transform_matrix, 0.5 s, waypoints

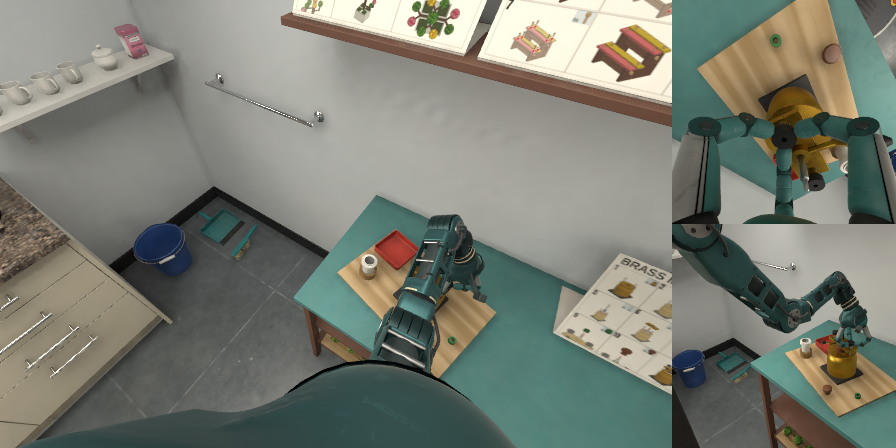R 556 -133 173, 0 0 -100, -5 100 0, 26, tips 0 -21 135, 19 11 136, -19 11 135. Base. Camera 100 27 918, 58 22 -78, 35 -93 0
matrix: -0.999 -0.046 0.001 0.556 -0.046 0.999 0.001 -0.133 -0.001 0.001 -1.000 0.173; gripper: 0.026; thumb: 0.000 -0.021 0.135; index: 0.019 0.011 0.136; middle: -0.019 0.011 0.135
base: 0.000 0.000 0.000

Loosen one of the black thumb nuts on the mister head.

matrix: -0.626 0.780 -0.002 0.556 0.780 0.626 -0.004 -0.133 -0.002 -0.004 -1.000 0.173; gripper: 0.024; thumb: 0.000 -0.019 0.134; index: 0.015 0.009 0.133; middle: -0.016 0.009 0.133
